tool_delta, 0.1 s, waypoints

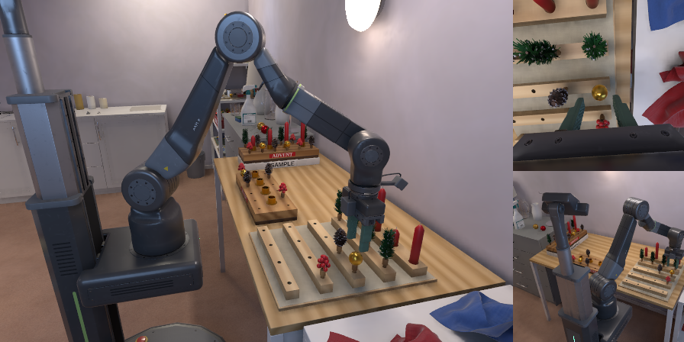R 238 423 660, 0 100 1, 23 1 -97, 46. Base. Camera 550, 0 35 94, 100 1 0

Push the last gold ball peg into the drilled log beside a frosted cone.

R501504510499500501500 B500500500
